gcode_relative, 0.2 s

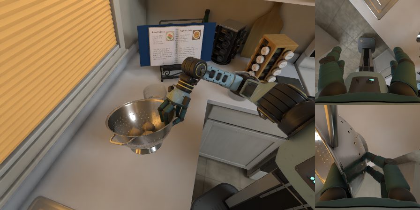R 325 -423 217, 59 29 -76, -81 27 -52, 0, tips 18 -12 127, 19 1 128, -19 1 128, -19 -12 128. L 412 -18 453, 0 0 -100, 0 -100 0, 112, tips 19 66 131, 19 -66 131, -19 -66 131, -19 66 131. Camera 532 -136 723, -32 -57 -76, -89 46 3

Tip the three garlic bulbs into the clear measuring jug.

T1 G91 G1 X-21.7 Y0.5 Z5.7 A6.2 B-0.9 C-5.5 S0.0
